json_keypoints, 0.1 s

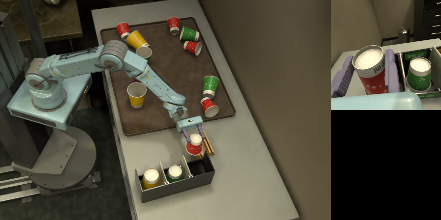R 768 -120 1044, 57 -82 0, -82 -57 0, 50. Base. Camera 831 -904 2335, -12 56 -82, 96 29 5
{"arm": {"points": [699.1, -21.8, 1044.7, 796.6, -100.1, 1044.2, 738.9, -140.3, 1044.2]}, "base": [0.0, 0.0, 0.000]}

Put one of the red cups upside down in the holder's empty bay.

{"arm": {"points": [707.9, -34.2, 1043.7, 805.2, -112.6, 1043.2, 747.8, -152.7, 1043.2]}, "base": [0.0, 0.1, 0.000]}
